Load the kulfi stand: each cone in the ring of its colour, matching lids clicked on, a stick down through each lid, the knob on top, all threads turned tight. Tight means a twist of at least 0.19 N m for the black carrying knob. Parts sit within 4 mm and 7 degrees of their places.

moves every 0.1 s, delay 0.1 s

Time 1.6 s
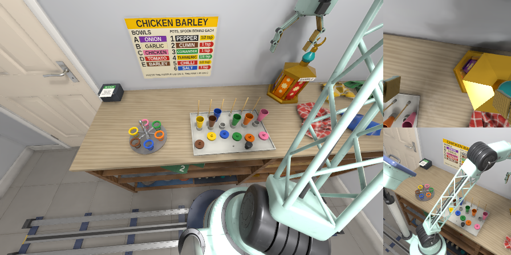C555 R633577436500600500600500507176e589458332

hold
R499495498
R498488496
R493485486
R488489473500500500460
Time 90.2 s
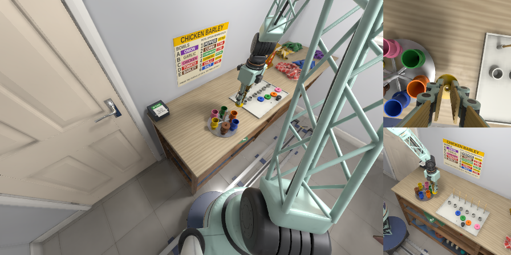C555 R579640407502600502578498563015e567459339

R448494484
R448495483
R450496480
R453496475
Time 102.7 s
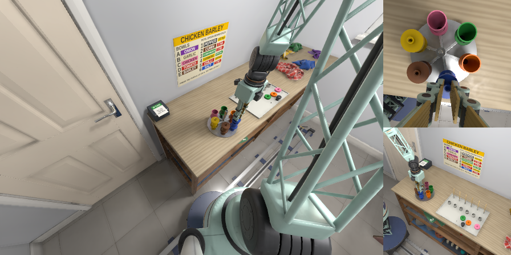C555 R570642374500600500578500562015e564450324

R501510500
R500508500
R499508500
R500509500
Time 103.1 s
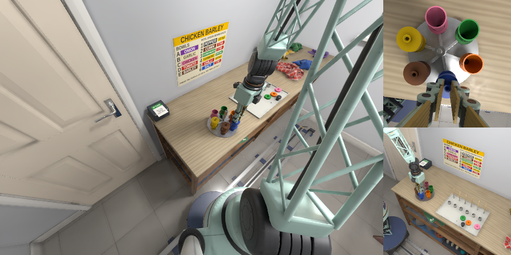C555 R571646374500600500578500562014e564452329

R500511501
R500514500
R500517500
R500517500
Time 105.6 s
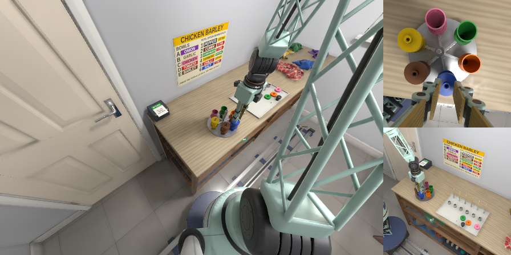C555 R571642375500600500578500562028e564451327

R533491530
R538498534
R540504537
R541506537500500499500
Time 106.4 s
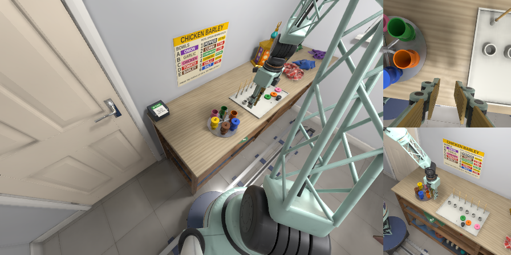C555 R603642403498600498578502562032e581460337

R541511537
R541511537
R541512537
R540512536
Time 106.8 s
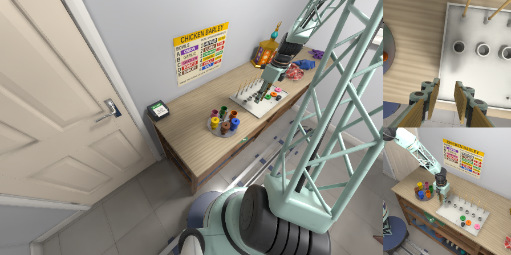C555 R620646419498600498578502562032e592471347

R540512537
R541512537
R541513537
R540513537
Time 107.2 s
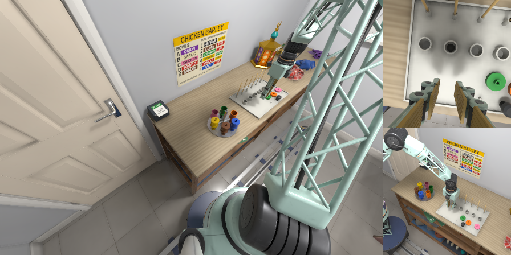C555 R637651435498600498578502562033e602483357

R538514536
R536513534
R531512529
R525511523
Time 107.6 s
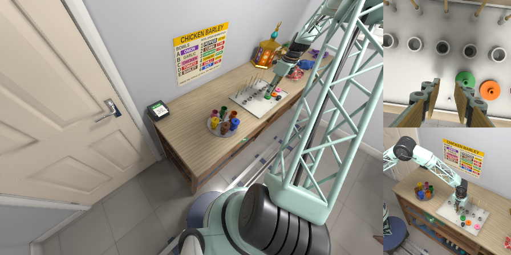C555 R653656450499600498578502562032e611498366

R517509516
R510508509
R504504505
hold
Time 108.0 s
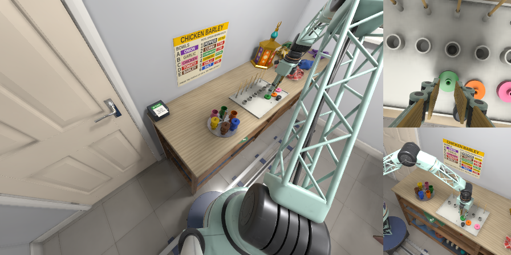C555 R660659455499600499578501562032e616507370

hold
hold
R499506500
R499512500
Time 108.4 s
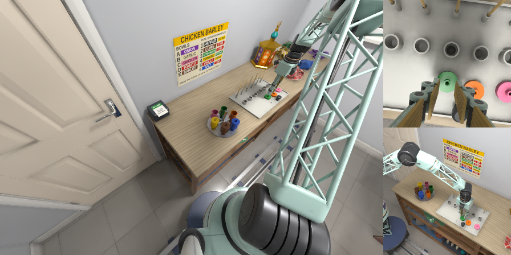C555 R659659456500600500578500562033e616507370

R500517500
R500517500
R500513500
R500508501
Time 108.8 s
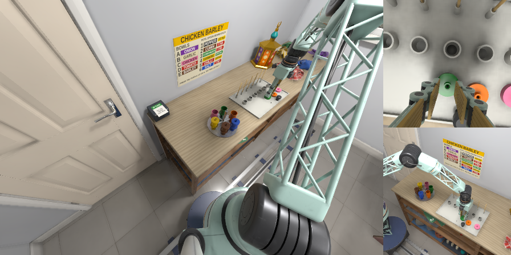C555 R659666456500600500578500562032e616510371

hold
R500501500
R500500500500500500475
R500500500
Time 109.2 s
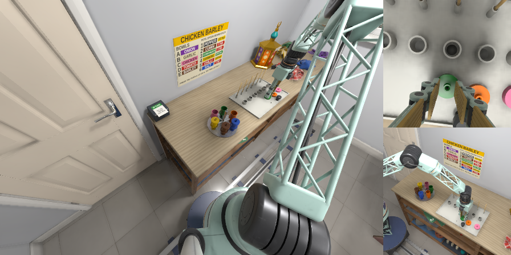C555 R659667456500600500578500562032e617511372

hold
hold
hold
hold
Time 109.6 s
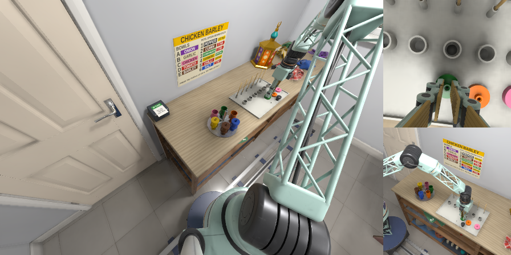C555 R659667456500600500578500562015e617511372

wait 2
R500492500
R498483499
R489475494
R478474489
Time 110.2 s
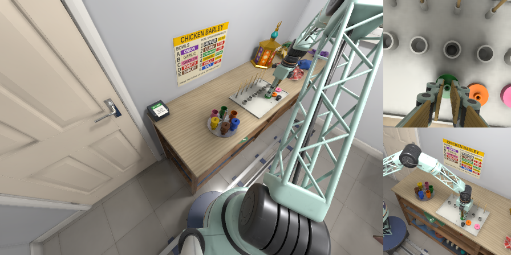C555 R659664456500600500578500562015e616509371

R466477483
R458480479
R455484476
R454486476
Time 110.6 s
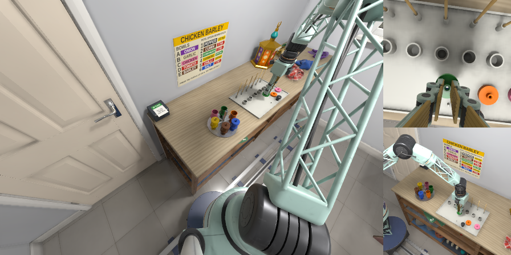C555 R646654449501600501578498562015e607495365

R454489476
R453490476
R453491476
R452492475
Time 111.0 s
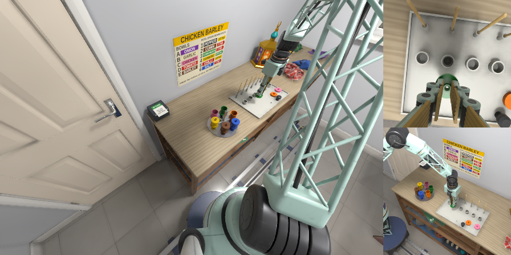C555 R629650440501600501578498562015e595482358

R453492476
R453492476
R453493475
R453494475
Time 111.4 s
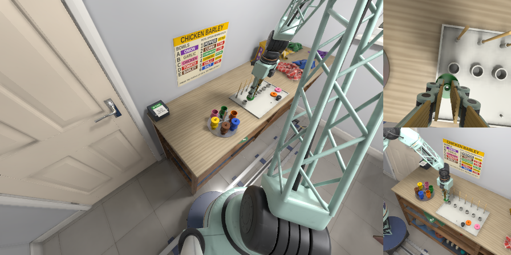C555 R606645428501600501578498562015e583472352

R453493476
R452494476
R452494476
R453495476
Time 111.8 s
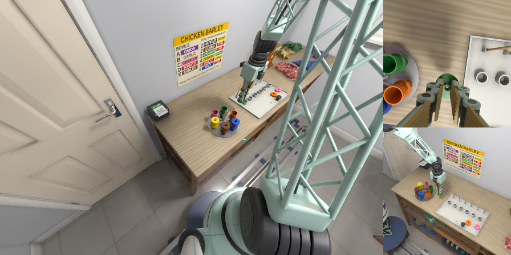C555 R586642418501600501578498562015e571465346

R454494477
R457496478
R464497482
R471500485
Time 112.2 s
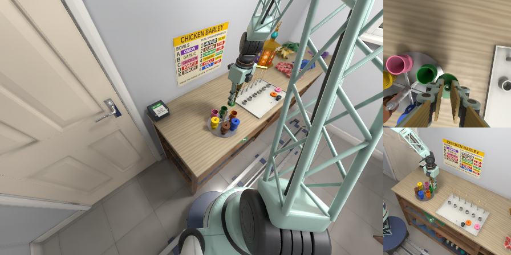C555 R566640408502600501578498562015e560459339

R480501490
R488502494
R494502498
R498501500
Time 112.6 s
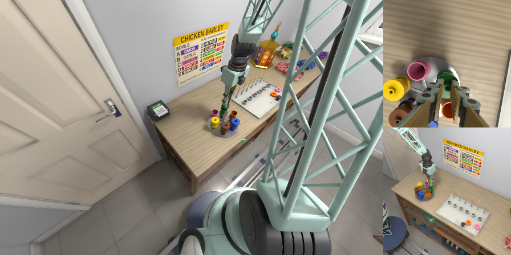C555 R557640403501600500578499562015e555457337

hold
hold
R500505500
R501510499
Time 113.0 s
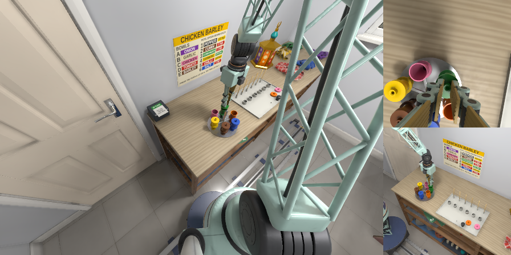C555 R557640403500600500578500562015e555457338

R501512500
R500510500
R499508500
R500508500
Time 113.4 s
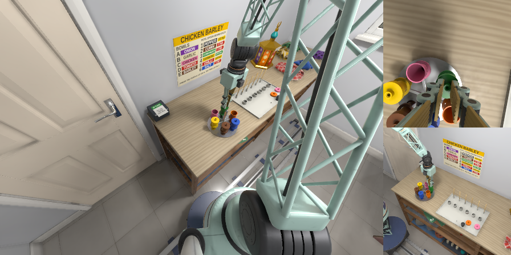C555 R557645403500600500578500562015e555460341

R500509500
R500511500501500500500
R500514500
R500517500
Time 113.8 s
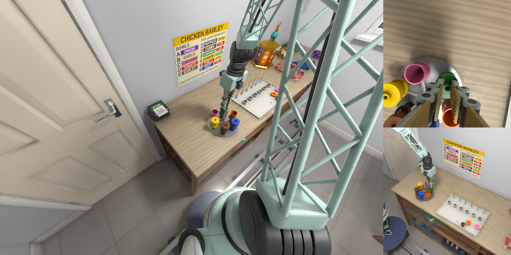C555 R557647403500600500578500562015e555461343

R500518500
R500516500
R500512500
R500508500
R500504500
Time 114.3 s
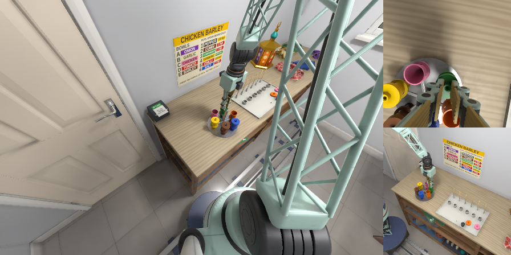C555 R557648403500600500578500562015e555461343

R500502500
R500501500
hold
hold
R500500500500500500513
R500499500
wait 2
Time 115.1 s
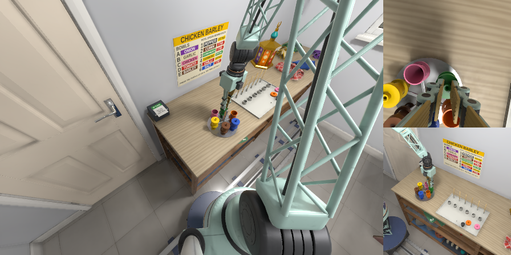C555 R557647403500600500578500562016e555461343

hold
hold
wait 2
R500492500
R503483501
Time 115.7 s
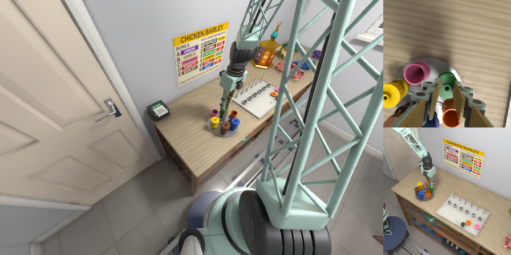C555 R557647403500600500578500562028e555461343

R514479506
R527483514500500500504
R540490521
R547497523
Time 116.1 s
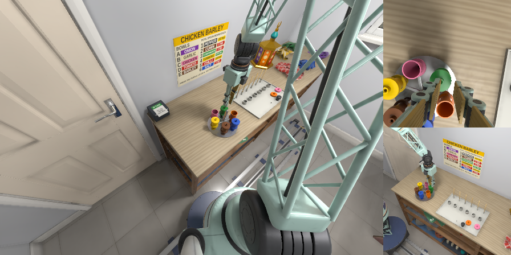C555 R562640405500600501578500563028e558458338

R550503526
R549505526
R549506525
R549507524
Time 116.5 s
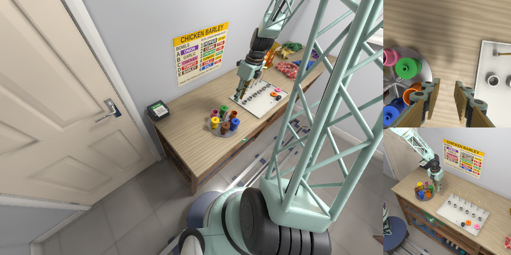C555 R583639416499600500578501562032e571463344

R549508525
R549509525
R549510526
R549510525
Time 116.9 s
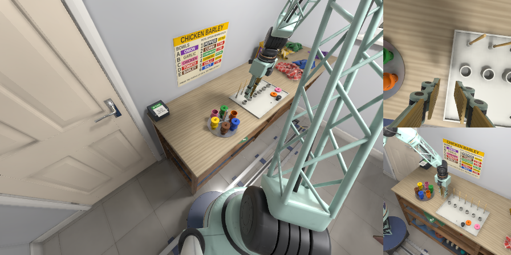C555 R601642425498600499578502563032e583471351

R549510525
R548511525
R548511525
R549511525
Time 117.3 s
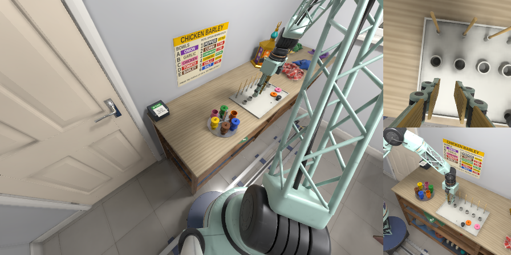C555 R624646437498600499578502563032e595481358

R549511525
R549512525
R549512525
R548512526
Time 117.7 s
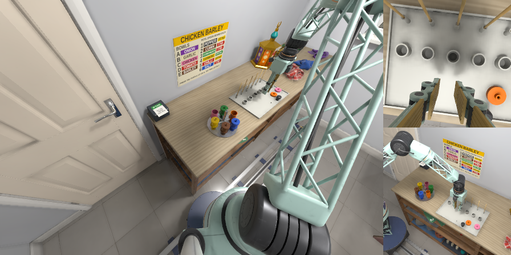C555 R645651448498600499578502562032e607494364

R547512525
R544513523
R537511520
R530510516
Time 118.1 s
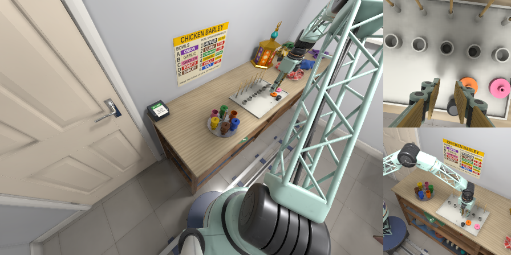C555 R665655458498600499578502562032e619510370

R520509511
R512507507
R505504503
R502501502
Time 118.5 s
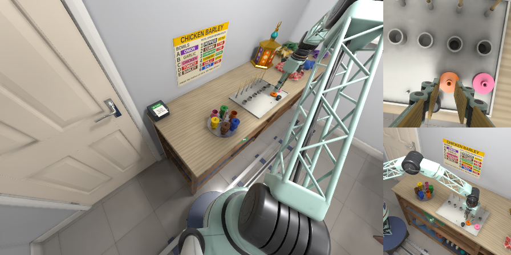C555 R674659463499600499578501562032e624519373

hold
hold
R499506500
R499512500
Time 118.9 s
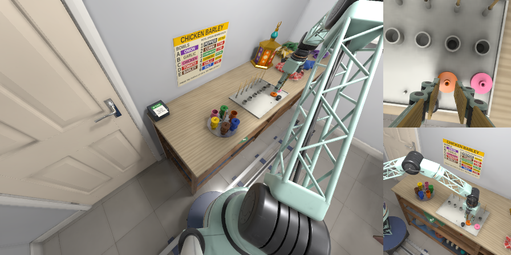C555 R675659464500600500578500562032e624519373

R500516501
R500515500
R500513500
R500509500
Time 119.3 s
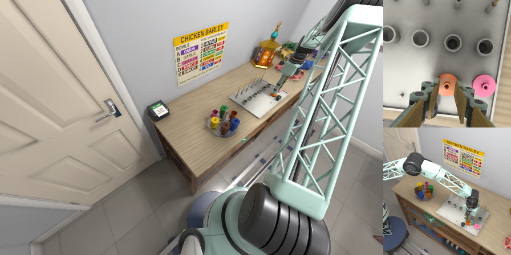C555 R675664464500600500578500562032e625522374

R500504500
hold
R500500500500500500475
hold
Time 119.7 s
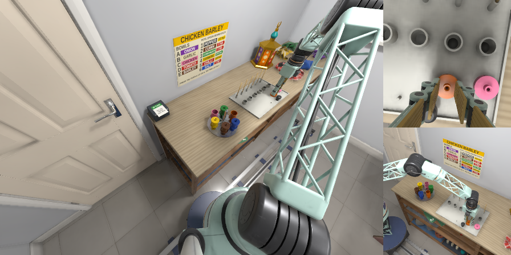C555 R675667464500600500578500562032e625523375

hold
hold
hold
hold
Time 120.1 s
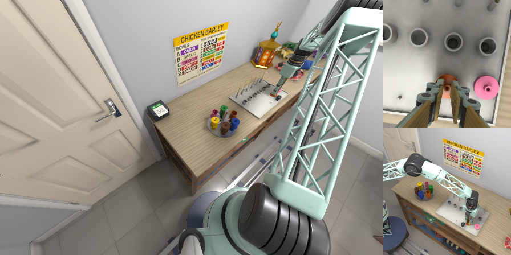C555 R675667464500600500578500562015e625523375

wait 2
R500491500
R497481499
R485474493
R472475487499500500500
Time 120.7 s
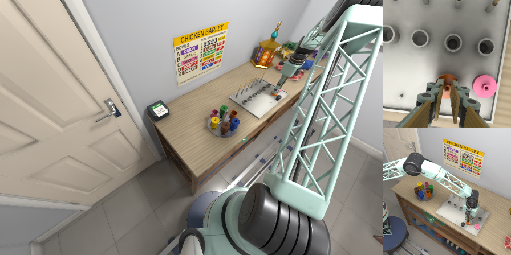C555 R674663464500600501578500562015e624520374

R460476482
R454480479
R451485476
R450487474
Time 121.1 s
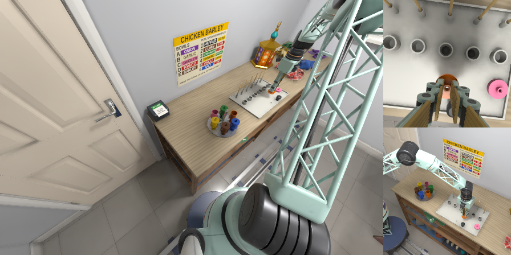C555 R659654456501600501578498562015e614503368

R450489473
R451490472
R452491471
R452491470
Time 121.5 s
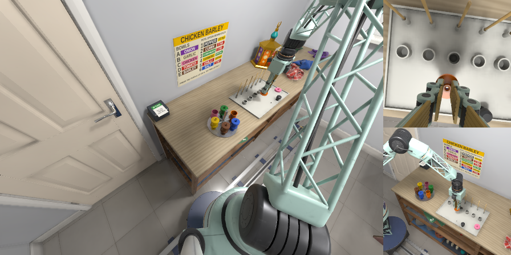C555 R638649445502600502578498562015e602487361

R452492469
R453493468
R454493467
R454493466
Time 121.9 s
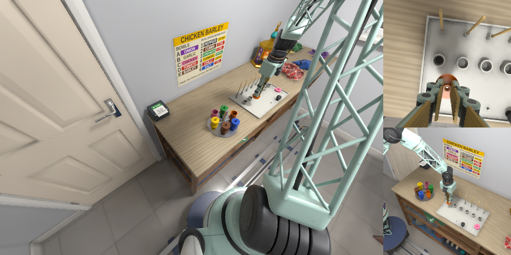C555 R618645431502600502578498562015e590475353

R454493466
R455494465
R456494464
R457494463
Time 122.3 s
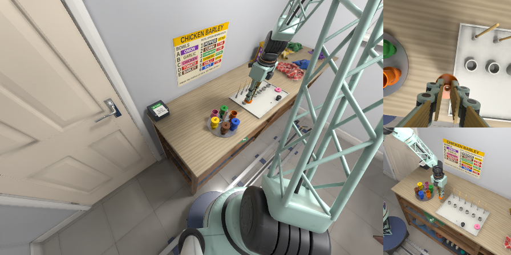C555 R598642417502600502578498562015e578465345

R458494463
R461496465
R467497468
R474499475
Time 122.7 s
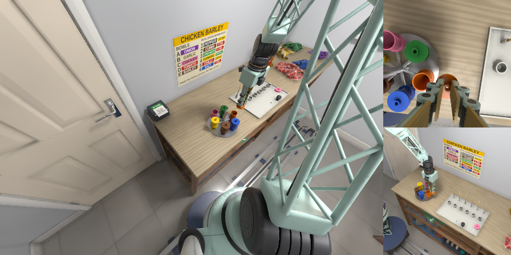C555 R583640403502600501578498562015e568457336

R482501483
R489502490
R495502495
hold
